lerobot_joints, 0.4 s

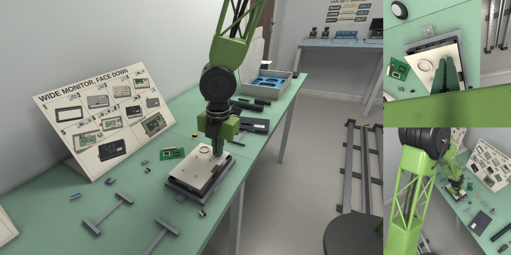R joints 4 41 122 0 18 -61, 728 -49 846, 0 0 -100, -84 55 0, 3. Torso joints 637. Base. Camera 762 425 1246, 7 -85 -52, -100 -4 -8
{"j1.pos": 4.2, "j2.pos": 40.5, "j3.pos": 121.5, "j4.pos": -0.2, "j5.pos": 17.7, "j6.pos": -60.7, "grip.pos": 3, "t1.pos": 636.7, "forward.pos": 0.0, "left.pos": 0.0, "turn_left.pos": 0.0}

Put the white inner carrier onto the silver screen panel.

{"j1.pos": 4.2, "j2.pos": 41.1, "j3.pos": 121.8, "j4.pos": -0.4, "j5.pos": 17.0, "j6.pos": -60.6, "grip.pos": 0, "t1.pos": 636.7, "forward.pos": 0.0, "left.pos": 0.0, "turn_left.pos": 0.0}
